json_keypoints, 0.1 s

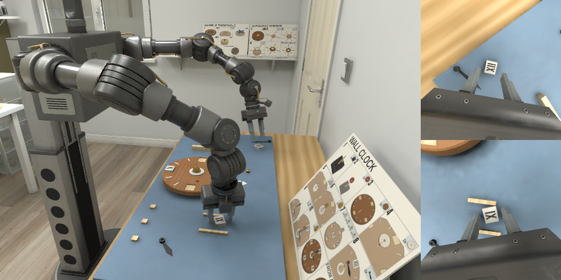R 596 -336 31, -8 23 -97, 95 31 0, 46. L 708 211 71, 22 -26 -94, -76 -65 0, 46. Camera 655 -991 566, -12 91 -40, 99 13 0
{"right": {"points": [606.0, -363.7, 147.3, 564.9, -346.5, 31.1, 627.7, -325.8, 30.8]}, "left": {"points": [682.3, 242.3, 184.0, 683.5, 189.6, 71.3, 733.5, 232.2, 71.1]}}

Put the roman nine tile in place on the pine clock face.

{"right": {"points": [605.5, -364.5, 148.1, 583.4, -341.1, 31.8, 608.3, -332.8, 31.7]}, "left": {"points": [682.3, 242.1, 184.2, 683.5, 189.5, 71.5, 733.5, 232.0, 71.2]}}
